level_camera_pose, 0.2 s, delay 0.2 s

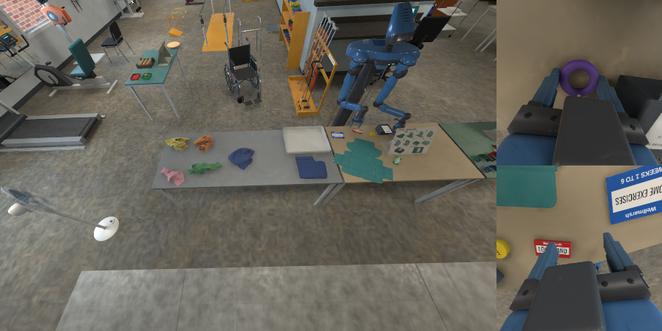R 1200 1468 1470, -2 99 -13, -98 0 18, 80. L 1721 1572 1453, -1 99 -17, -100 0 2, 66. Base. Camera 1589, -3 84 54, 100 4 0
R800867617498599487402500518080 L930893613499599483400500502066 B500500500

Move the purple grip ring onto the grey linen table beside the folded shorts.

R800867618 L930876614501598482400501502056
